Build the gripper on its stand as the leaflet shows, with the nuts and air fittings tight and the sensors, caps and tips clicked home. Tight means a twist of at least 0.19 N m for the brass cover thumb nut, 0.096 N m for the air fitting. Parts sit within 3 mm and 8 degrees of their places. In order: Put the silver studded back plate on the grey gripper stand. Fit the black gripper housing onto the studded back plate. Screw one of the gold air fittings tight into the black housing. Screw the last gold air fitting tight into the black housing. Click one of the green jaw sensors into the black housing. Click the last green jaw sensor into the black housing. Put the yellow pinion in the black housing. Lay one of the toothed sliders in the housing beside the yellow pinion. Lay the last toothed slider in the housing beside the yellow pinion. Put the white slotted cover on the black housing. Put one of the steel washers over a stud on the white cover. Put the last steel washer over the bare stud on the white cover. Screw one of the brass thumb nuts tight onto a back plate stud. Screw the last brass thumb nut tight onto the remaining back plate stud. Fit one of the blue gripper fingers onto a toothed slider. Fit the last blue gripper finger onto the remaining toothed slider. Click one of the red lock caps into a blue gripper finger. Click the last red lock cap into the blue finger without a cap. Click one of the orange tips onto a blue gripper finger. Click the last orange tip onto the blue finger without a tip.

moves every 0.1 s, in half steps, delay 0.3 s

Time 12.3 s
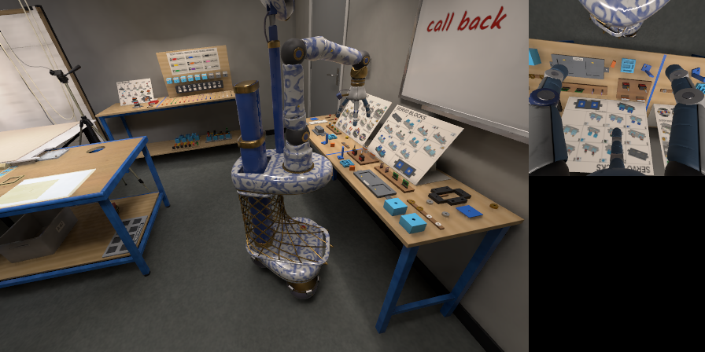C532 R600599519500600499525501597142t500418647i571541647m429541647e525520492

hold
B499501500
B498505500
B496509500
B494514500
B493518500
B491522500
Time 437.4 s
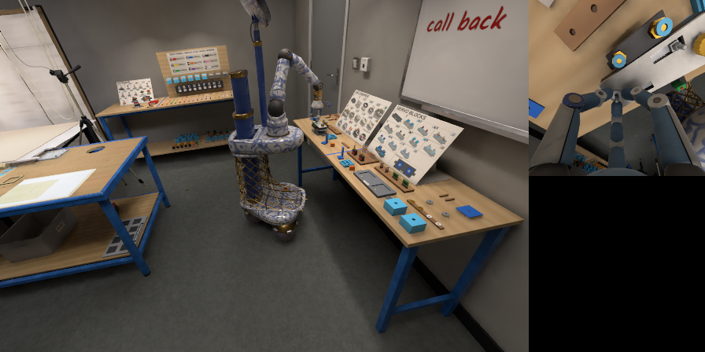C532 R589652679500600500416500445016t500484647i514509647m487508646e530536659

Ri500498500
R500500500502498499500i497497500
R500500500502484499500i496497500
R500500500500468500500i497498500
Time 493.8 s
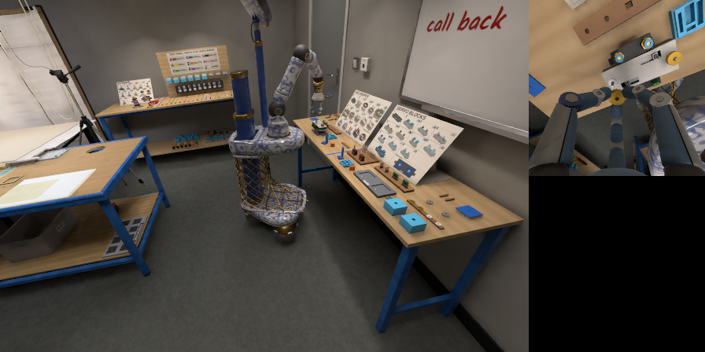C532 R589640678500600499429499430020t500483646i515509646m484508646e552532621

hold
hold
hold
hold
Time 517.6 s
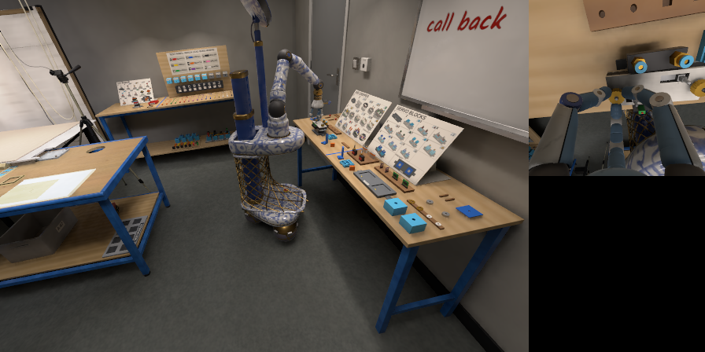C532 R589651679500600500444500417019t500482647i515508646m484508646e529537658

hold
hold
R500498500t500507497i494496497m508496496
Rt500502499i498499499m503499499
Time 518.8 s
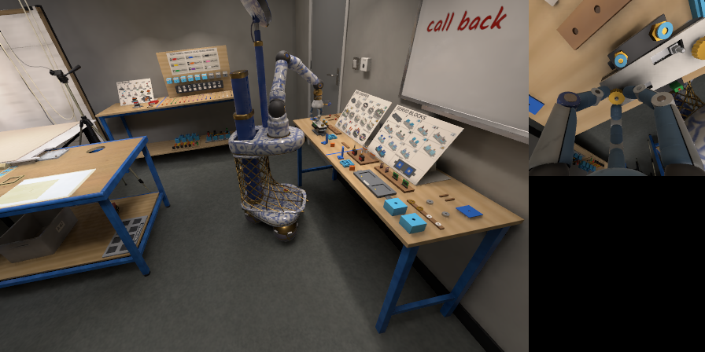C532 R590651679500600500418500442026t500479647i517510646m481510647e527538661

R500486500500466500500
R500490500499438498500i501501501
R500496500501412497500
R500498500502400499500
R502498499502396499500
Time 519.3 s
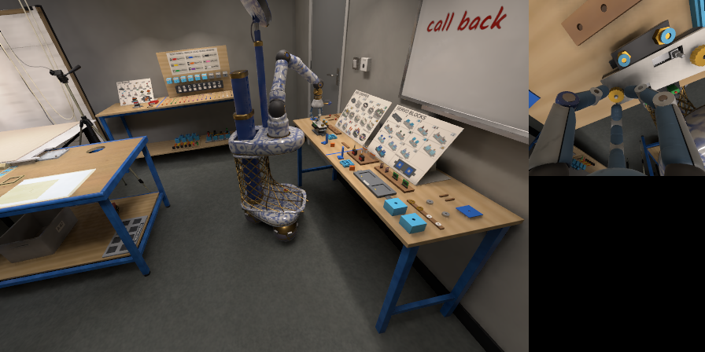C532 R589649679500600500426500432028t500478647i518510646m481511647e527537659

R500500500501394497500
R500498500501394497500
R500498500499396498500
R500500500500396500500e514496484
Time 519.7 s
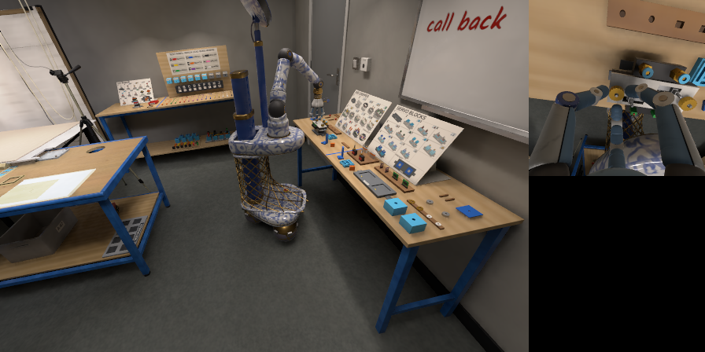C532 R589649679500600500490500400028t500478647i519511647m481511647e531535653

R500500500500394500500
R500498500501394497500
R502498499502396499500
R500500500500396500500
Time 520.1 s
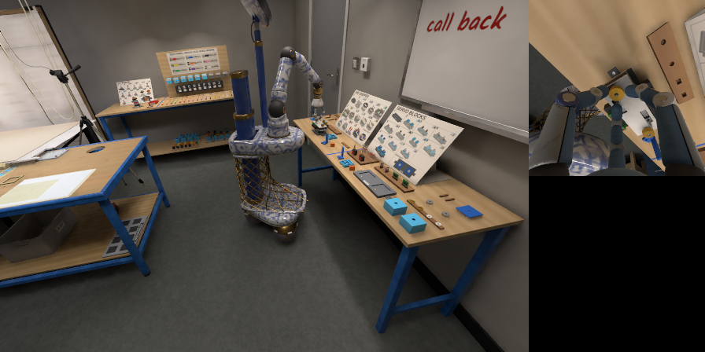C532 R589649679500600500565500424028t500478647i519511647m481511647e534533649

R500500500499394498500
R500498500499394498500
R500500500500394500500
R500500500500394500500
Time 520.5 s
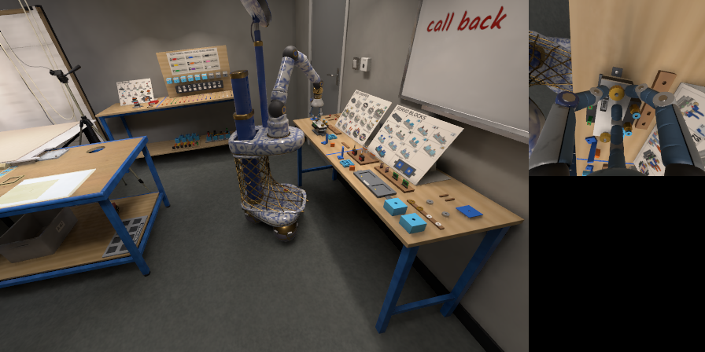C532 R589649679500600500600500495028t500478647i519511647m481511647e538532645

R500500500500396500500
R500500500500396500500
R500500500500394500500
R500500500501394497500e509500488
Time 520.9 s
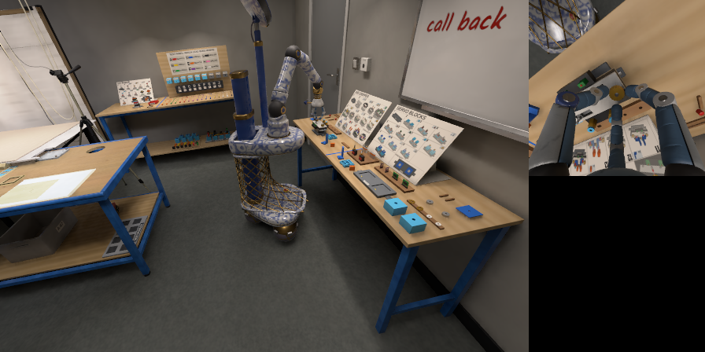C532 R589649679500600500572500569028t500478647i519511647m481511647e541532641

R500500500501394497500
R500498500499394498500
R500500500500396500500
R499500498500396500500
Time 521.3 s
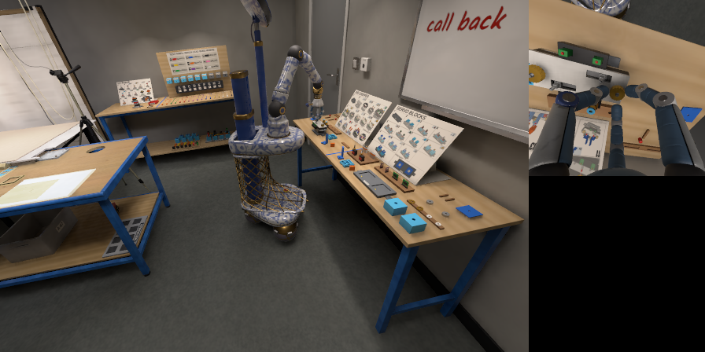C532 R589649679500600500500500600028t500478647i519511647m481511647e544532637

R499500498499394498500
R500500500499394498500
R500500500500394500500
R500500500500396500500
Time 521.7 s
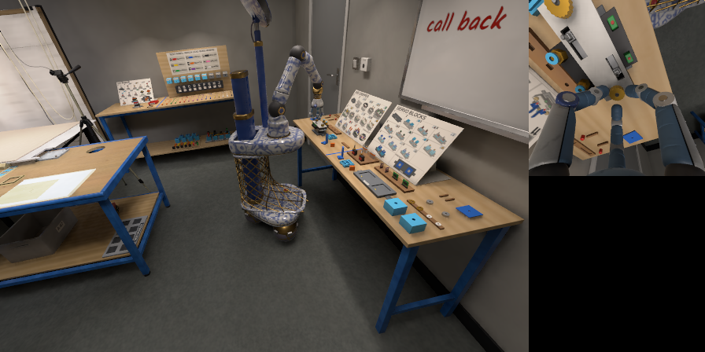C532 R589649679500600500428500569028t500478647i519511647m481511647e547532633

R500500500499396498500e513504487
R500500500499398498500
R498504501500408500500
R500508500500424500500t500503500i497498500m503498500
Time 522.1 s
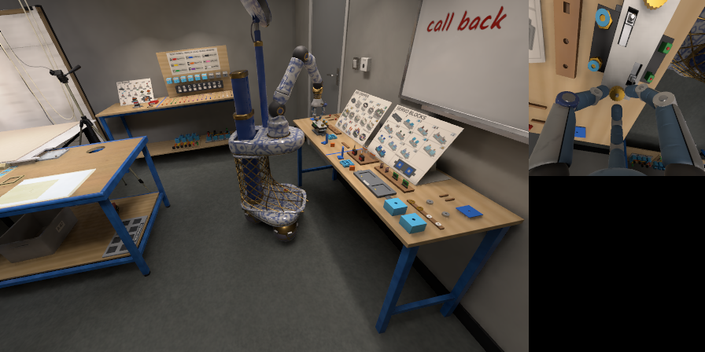C532 R589649679500600500400500495028t500478647i519511647m481511647e552533629

R500508500500452500500t500502499i497498499m503499499
R500506500500478500500t500505498i493496497m507496497
R499504498t500501500i499499500m501500500
Rt500503500i496498499m504498499
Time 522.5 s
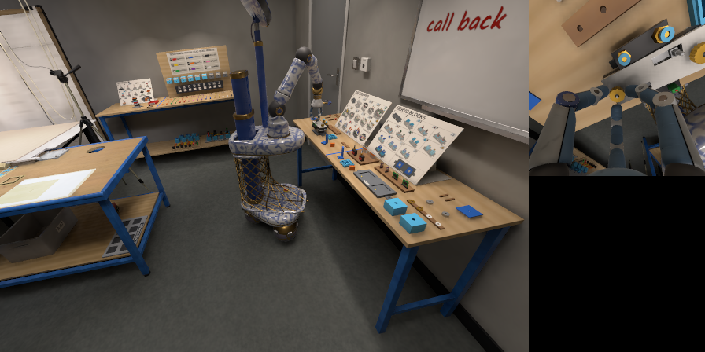C532 R589650680500600500427500432027t500479647i519511647m481511647e555535626

R500500500500500500500t500505498i492496497m508496497
Rt500508497i489494495m511494495
hold
hold
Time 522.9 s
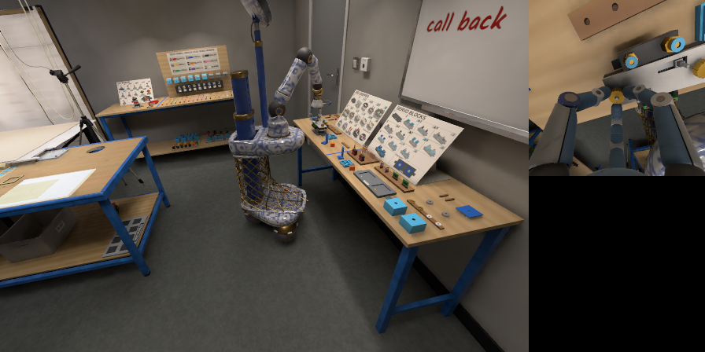C532 R589651679500600500434500425021t500482646i516509646m484509646e556535626

R500502500500522500500t500506497
R500502500500550500500
R500500500500576500500
R502500499503596501500
R502502499503606501500
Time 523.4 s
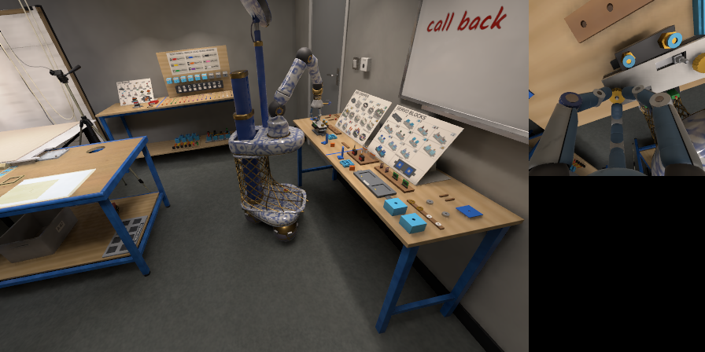C532 R589651679500600500425500433019t500483646i515508646m485509646e556535626

R500502500500608500500
R500500500498606501500
R500500500501606502500
R502502499501608502500i489497495m508493495
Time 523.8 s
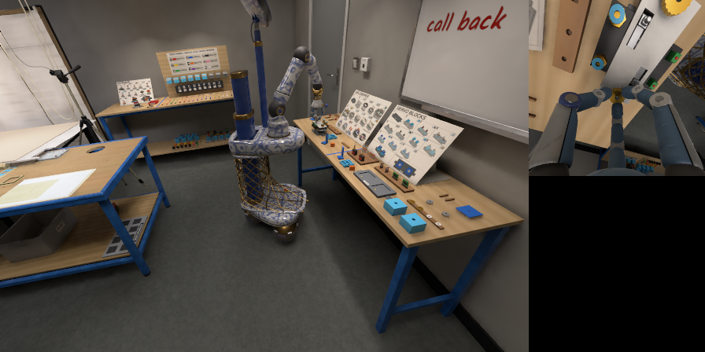C532 R589651679500600501400500500018t500483645i515508646m486509646e552534629

R500500500500606500500
R500500500498606501500
R500500500501606502500
R502500499501606502500
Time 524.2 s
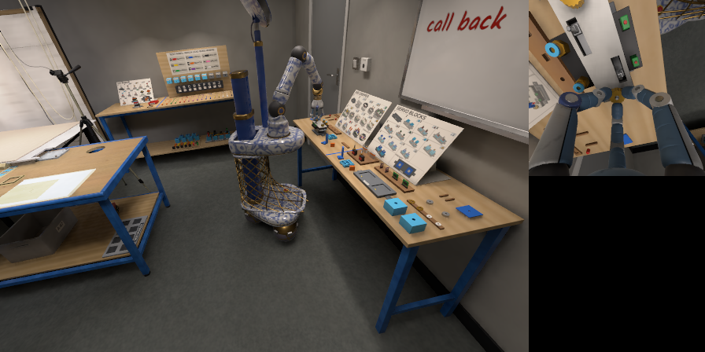C532 R589651679500600500432500573018t500483645i515508646m486509646e549533633

R502500499501606502500e481498523
R500502500500606500500t500503499i494498497m504497498
R500502500498606501500
R500502500499608503500
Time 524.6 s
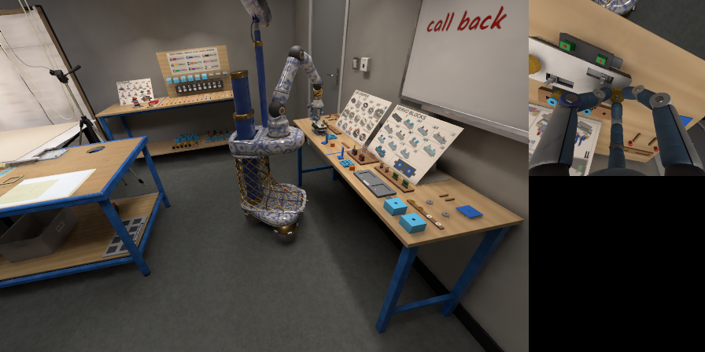C532 R589651679500600500506500600018t500483645i515508646m486508645e546533637

R500500500501608502500
R500500500500606500500
R500502500500606500500
R500502500501606502500
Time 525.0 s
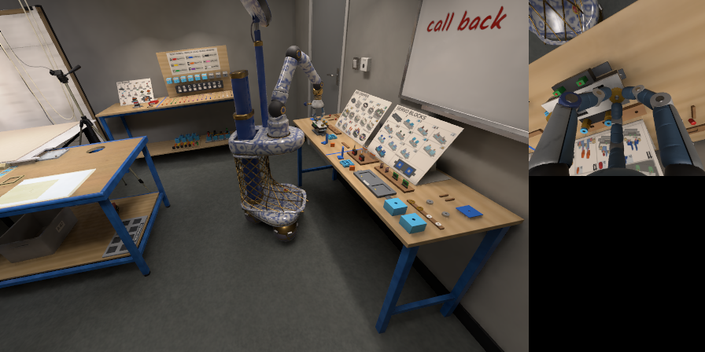C532 R589651679500600500577500564019t500482646i515508646m485508645e542532642

R499502498501606502500
R500502500499606503500e480506524
R500502500499606503500
R500502500500606500500
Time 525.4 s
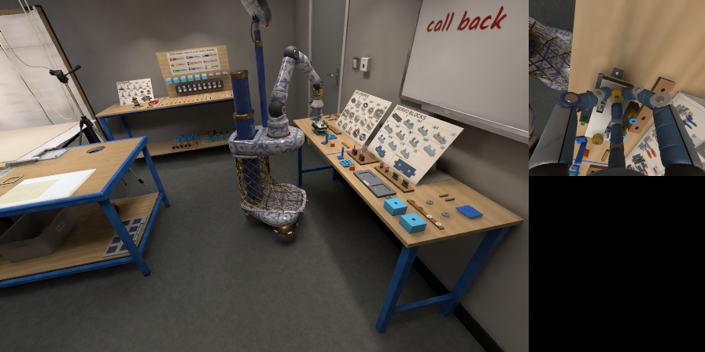C532 R589651679500600500599500488018t500482646i515508645m485508645e539533645

R499502498500606500500i495499498
R499502498499606503500
R500502500499606503500
R500502500498608501500
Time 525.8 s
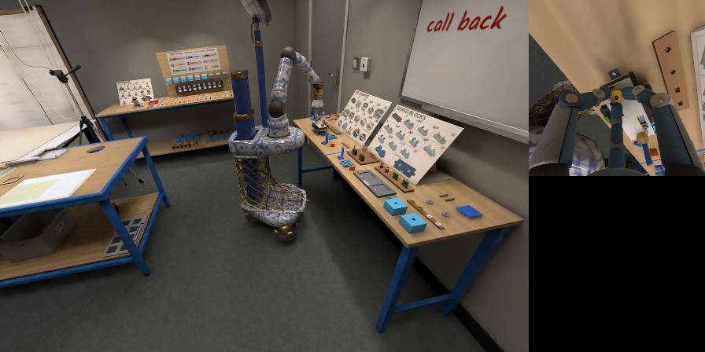C532 R589651679500600500559500419018t500482646i514508645m485508645e535534650

R500502500498606501500e477512531
R500502500499606503500
R500502500499602503500i496498499
R501502497498582501500m504496498
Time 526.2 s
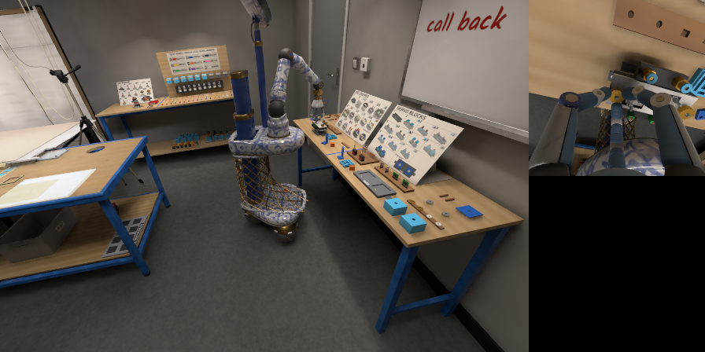C532 R589651679500600500481500402018t500482646i514509645m485508645e531535655

R501502497500558500500
R499502498500530500500
R500502500
hold
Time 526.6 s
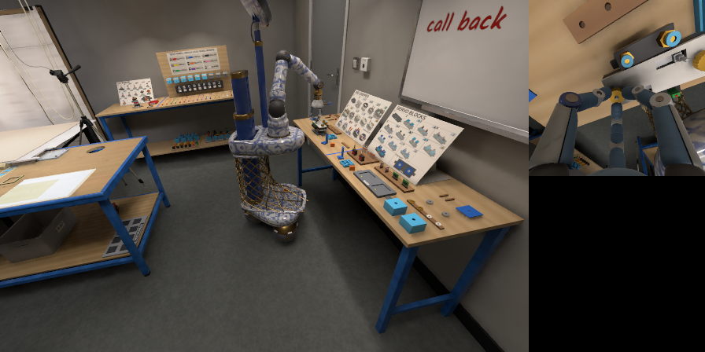C532 R590650679500600500423500436018t500483646i514508646m485508646e527538660

hold
Rt500502499i498499499m502498499
Rt500499500i499500500m501500500
R500502500500500500500i501501500m499500500
Rt500498500i502501500m498501500
Rt500498500i502501500m498501500
Rt500498500
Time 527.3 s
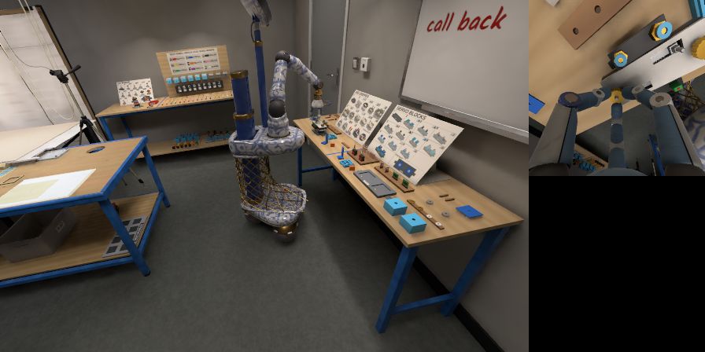C532 R590650679500600500418500442020t500482646i515508646m485509646e526539661

Rm499500500
Rt500499500i502501500m499500500
R499500498500488500500t500499500m498501500
R499500498500468500500t500498501
R502500499500442500500i501501501
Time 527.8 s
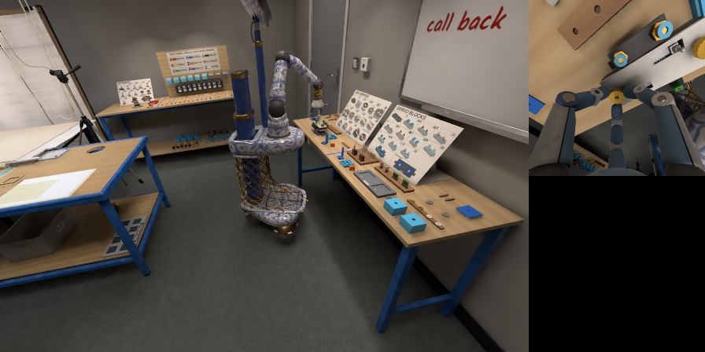C532 R590651679500600500418500443024t500480646i517510646m483510646e526539661

R501502502499416498500i501501501
R500502500501404497500
R500500500502400499500
R500500500502410499500
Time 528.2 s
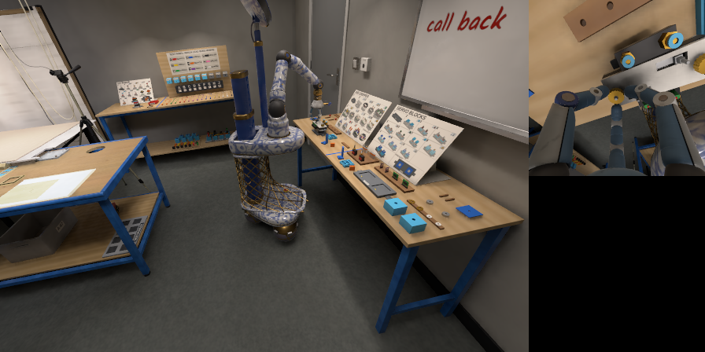C532 R589651679500600500435500424028t500478646i519511646m481511646e528538659

R500498500501432497500
R499498498499460498500
R500500500500484500500
hold
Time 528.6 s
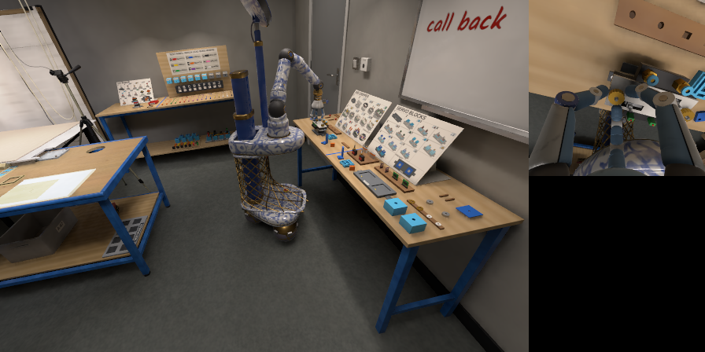C532 R590651679500600500501500400029t500477647i519511647m481511646e532535654

hold
hold
hold
hold
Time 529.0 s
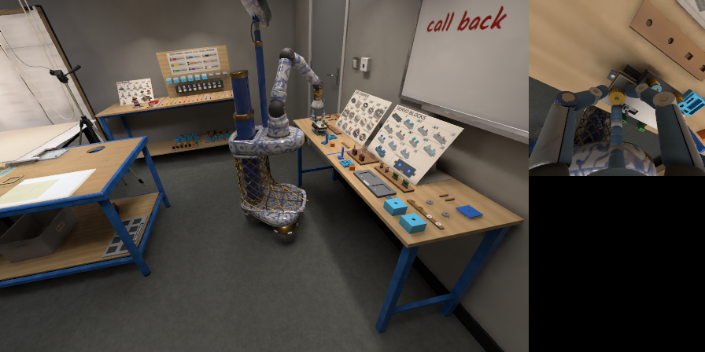C532 R589651679500600500520500402029t500477647i519511647m481511646e533535653

hold
R501504497
R502508496t500503500i497498500m502499501
Rt500505500i495497500m506497501
Rt500505500m504498500
Rt500500499i495497500m505497500
Rt500505497i495497497m506496497
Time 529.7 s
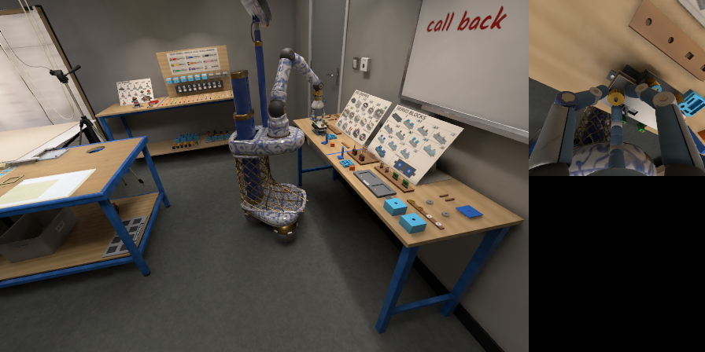C532 R590652679500600500519500402028t500478647i519511647m481511646e533535653

Rt500515493i484491490m518490490
Rt500524488i474485481m527484481
Rt500526485i472484478m530483477
Rt500525486i473483479
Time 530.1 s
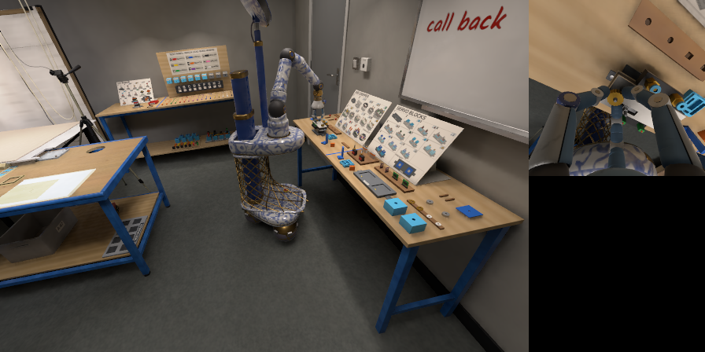C532 R590652678500600500519500402020t500480646i514508646m485509647e533535653

hold
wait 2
R500500500500516500500
R500500500500536500500e490506513
R500500500500548500500
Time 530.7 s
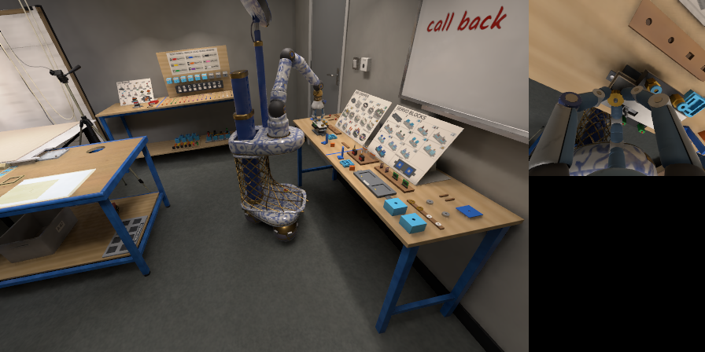C532 R590652679500600500519500402017t500482646i513508645m486508646e533535653

R500500500498552501500i472485479m527481478
R502500499499548503500
R502500499500540500500
R500500500500524500500
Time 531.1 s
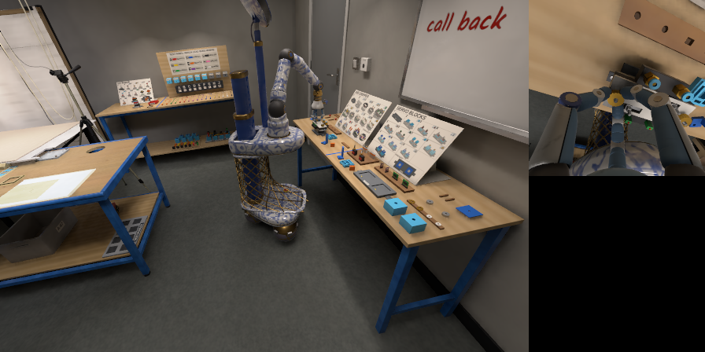C532 R590652679500600500496500400017t500482646i514506645m487510645e532536655

hold
hold
R502500499500520500500
R502500499500540500500i471486479m527480478
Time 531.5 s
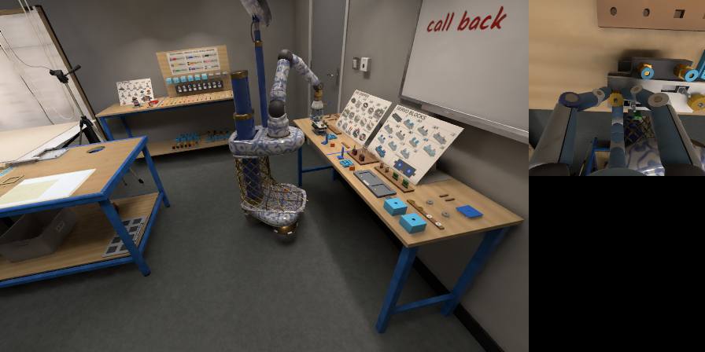C532 R589652678500600500468500405017t500482646i514507645m487509646e530537657

R502500499500548500500
R502500499500546500500i470488479m525478479
R502500499498528501500
R502500499498510501500
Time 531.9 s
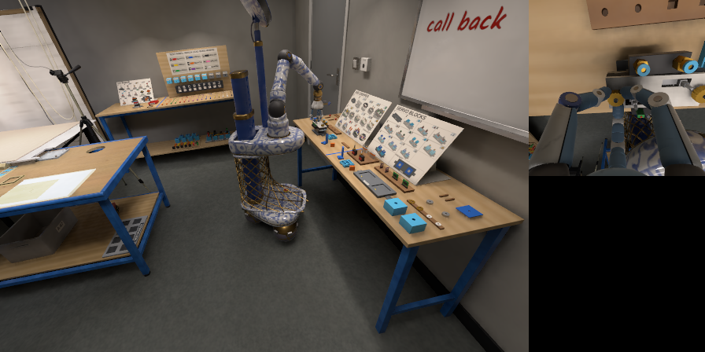C532 R589652678500600500454500411017t500482646i514506645m488510645e529537658

Rt500522488i473492483m522476481
Rt500523487i472492482m523475479
Rt500525486i471491481m524474478
Ri471492481
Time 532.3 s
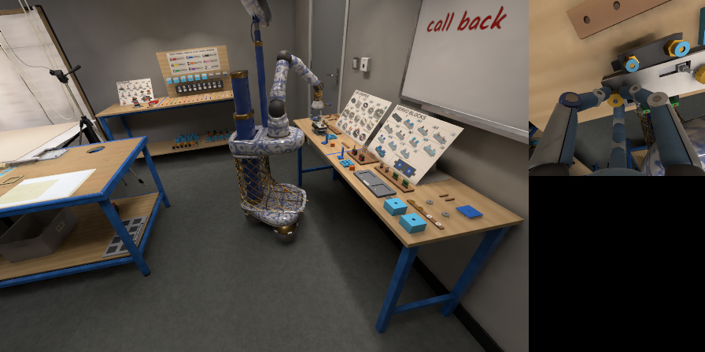C532 R590652678500600500436500423017t500483646i513504645m487511646e528538660

R501500502500504500500m524473477
R501502502500518500500
R498502501500532500500
R498502501500538500500i470493481m523471477
R501502502500536500500
R501500502500522500500i469496481m522470477
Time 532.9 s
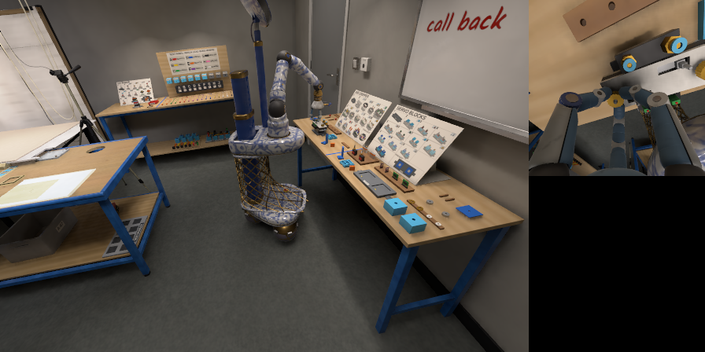C532 R590652678500600500429500429016t500483646i513504645m488512646e528539660

R499500503500508500500
Ri470497482m521468477
hold
Rt501524486i469498482m521467476
